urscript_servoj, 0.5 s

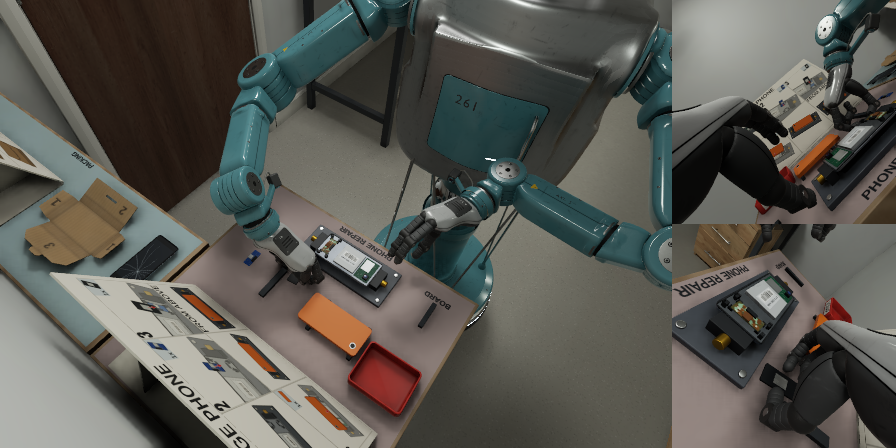R joints 59 40 -53 79 90 -71 -58, 530 -198 -3, 0 0 -100, 14 99 0, 14, tips 18 25 108, 19 64 106, 6 45 64. L joints 72 26 -110 130 -28 -84 96, 430 -22 80, 61 -30 -73, -66 32 -68, 72, tips 15 -3 124, 21 -90 125, 4 -90 126. Torso joints 286. Base. Camera 858 45 739, -52 -26 -81, -48 88 2
servoj([1.0356, 0.6960, -0.9311, 1.3803, 1.5782, -1.2418, -1.0050]) # right
rq_move(217) # right
set_thumb([0.018, 0.025, 0.108]) # right
set_index([0.019, 0.064, 0.106]) # right
set_middle([0.006, 0.045, 0.064]) # right
servoj([1.2637, 0.4484, -1.9111, 2.2610, -0.4946, -1.4596, 1.6741]) # left
rq_move(63) # left
set_thumb([0.015, -0.003, 0.124]) # left
set_index([0.021, -0.090, 0.125]) # left
set_middle([0.004, -0.090, 0.126]) # left
set_torso([0.286])
set_base([0.000, 0.000, 0.0000])

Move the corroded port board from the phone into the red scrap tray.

servoj([1.0720, 0.7697, -0.9390, 1.5582, 1.5971, -1.2613, -0.8634]) # right
rq_move(219) # right
set_thumb([0.018, 0.026, 0.107]) # right
set_index([0.018, 0.066, 0.107]) # right
set_middle([0.006, 0.044, 0.072]) # right
servoj([1.2639, 0.4481, -1.9110, 2.2625, -0.4945, -1.4612, 1.6731]) # left
set_middle([0.004, -0.091, 0.126]) # left
set_base([0.000, 0.000, -0.0001])
